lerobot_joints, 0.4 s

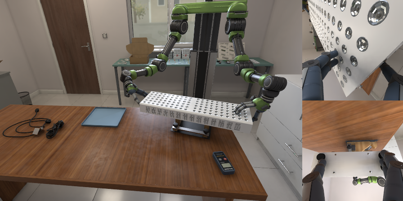R joints 28 35 59 61 -75 163, 680 -322 183, 1 78 -63, -100 -2 -4, 126, tips 0 -75 146, 12 74 146, -12 74 147. L joints 18 41 60 10 -100 -88, 716 293 189, 24 -72 -65, -21 61 -76, 94, tips 0 69 143, 12 -43 147, -12 -43 148. Torso joints 637. Base. Camera 1631 105 704, -83 -33 -45, -35 94 -3
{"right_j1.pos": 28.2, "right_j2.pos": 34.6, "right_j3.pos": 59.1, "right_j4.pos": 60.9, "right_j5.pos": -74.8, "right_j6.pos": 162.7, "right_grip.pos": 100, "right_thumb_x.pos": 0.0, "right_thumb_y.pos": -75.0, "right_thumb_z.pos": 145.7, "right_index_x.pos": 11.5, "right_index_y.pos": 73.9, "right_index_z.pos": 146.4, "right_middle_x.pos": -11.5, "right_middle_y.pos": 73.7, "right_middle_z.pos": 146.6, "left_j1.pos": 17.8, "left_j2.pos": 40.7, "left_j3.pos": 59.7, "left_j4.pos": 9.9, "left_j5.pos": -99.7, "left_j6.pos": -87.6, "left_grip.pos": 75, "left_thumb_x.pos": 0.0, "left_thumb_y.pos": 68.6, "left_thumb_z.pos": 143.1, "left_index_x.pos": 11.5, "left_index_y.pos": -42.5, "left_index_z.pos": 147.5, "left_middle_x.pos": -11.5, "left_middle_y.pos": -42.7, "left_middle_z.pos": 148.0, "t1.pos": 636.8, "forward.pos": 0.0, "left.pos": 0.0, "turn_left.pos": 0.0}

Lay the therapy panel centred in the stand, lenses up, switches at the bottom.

{"right_j1.pos": 27.8, "right_j2.pos": 33.8, "right_j3.pos": 61.5, "right_j4.pos": 62.2, "right_j5.pos": -75.4, "right_j6.pos": 163.4, "right_grip.pos": 100, "right_thumb_x.pos": 0.0, "right_thumb_y.pos": -78.9, "right_thumb_z.pos": 144.5, "right_index_x.pos": 11.5, "right_index_y.pos": 74.4, "right_index_z.pos": 146.3, "right_middle_x.pos": -11.5, "right_middle_y.pos": 72.6, "right_middle_z.pos": 147.7, "left_j1.pos": 16.4, "left_j2.pos": 40.4, "left_j3.pos": 62.6, "left_j4.pos": 8.0, "left_j5.pos": -102.0, "left_j6.pos": -86.4, "left_grip.pos": 62, "left_thumb_x.pos": 0.0, "left_thumb_y.pos": 29.3, "left_thumb_z.pos": 145.2, "left_index_x.pos": 11.5, "left_index_y.pos": -35.4, "left_index_z.pos": 147.7, "left_middle_x.pos": -11.5, "left_middle_y.pos": -36.3, "left_middle_z.pos": 148.2, "t1.pos": 638.6, "forward.pos": 0.2, "left.pos": -0.4, "turn_left.pos": 0.0}
